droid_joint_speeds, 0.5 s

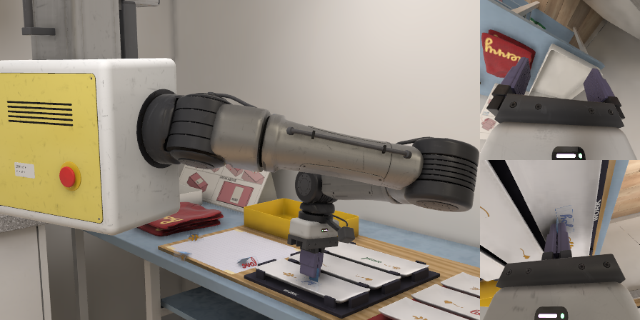R joints 66 70 -91 133 76 -80 -8, 320 -290 44, -13 4 -99, -94 31 14, 0. L joints 77 82 -66 115 93 -101 34, 407 449 236, 0 0 -100, 0 100 0, 94. Torso joints 377. Base. Camera -752 -802 475, 83 53 -17, 53 -85 -1

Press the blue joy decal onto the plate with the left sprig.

[0.05, 0.02, 0.04, 0.03, 0.06, -0.05, 0.00, 0.99, 0.00, 0.00, 0.00, 0.00, 0.00, 0.00, 0.00, 0.00, 0.000, 0.000, 0.000, 0.000]
